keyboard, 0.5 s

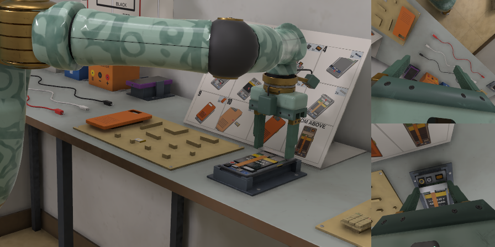R 197 381 1133, 0 100 -1, 69 0 -72, 68. L -306 122 1540, 1 100 0, -93 1 37, 110. Camera 429, 1 29 96, 100 -4 0

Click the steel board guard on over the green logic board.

R> f5 x10
